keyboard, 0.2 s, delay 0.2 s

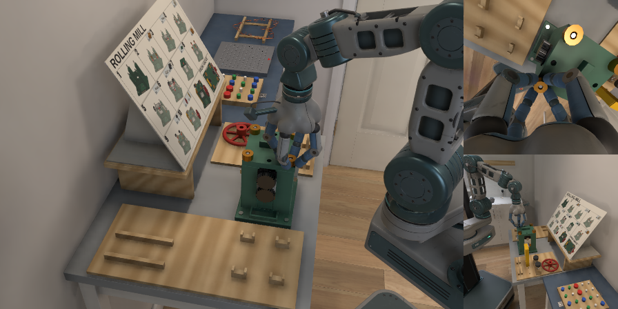R 132 676 814, 0 100 0, 48 0 88, 21, tips 0 -19 158, 20 0 157, 0 20 157, -20 0 158. Base. Camera 849, 0 63 77, 100 0 0

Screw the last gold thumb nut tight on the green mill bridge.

> e26 x15 thumb 0 -1 0 index 1 -1 0 middle 0 1 1 ring -2 -1 1
